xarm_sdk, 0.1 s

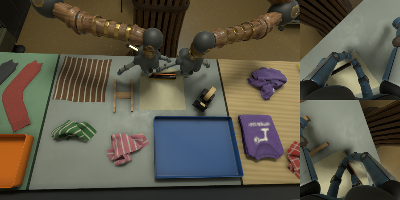R 401 -98 54, -19 -6 -98, -31 95 0, 195, tips 0 -141 158, 3 0 173, 0 140 160, -15 0 180. L 402 109 54, -20 -2 -98, -13 99 0, 195, tips 0 142 158, 6 0 176, 0 -140 160, -13 0 180. Base. Camera 890 -125 800, -37 7 -93, 1 100 7
right.set_servo_cartesian([401.4, -98.3, 53.8, 180.0, -11.7, -162.1])
right.set_gripper_position(850)
right.move_thumb(0.0, -141.4, 158.2)
right.move_index(2.6, 0.0, 172.5)
right.move_middle(0.1, 140.2, 160.4)
right.move_ring(-15.1, -0.1, 179.9)
left.set_servo_cartesian([402.2, 109.3, 53.9, 179.8, -11.6, -172.2])
left.set_gripper_position(850)
left.move_thumb(0.0, 141.5, 158.3)
left.move_index(5.6, 0.0, 175.6)
left.move_middle(0.0, -140.1, 160.4)
left.move_ring(-13.3, 0.0, 179.6)
base.move(0.0, 0.0, 0.0)

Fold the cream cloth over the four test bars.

right.set_servo_cartesian([412.1, -99.7, 54.9, 180.2, -15.3, -162.1])
right.move_thumb(0.0, -140.9, 158.2)
right.move_index(-1.1, 0.0, 170.2)
right.move_middle(0.1, 139.8, 160.7)
right.move_ring(-12.4, 0.0, 178.7)
left.set_servo_cartesian([414.7, 110.3, 54.6, 179.6, -15.4, -172.2])
left.move_thumb(0.0, 141.7, 158.2)
left.move_index(2.7, 0.0, 173.9)
left.move_middle(0.0, -140.1, 160.6)
left.move_ring(-11.0, 0.0, 178.6)
base.move(0.1, 0.0, 0.0)
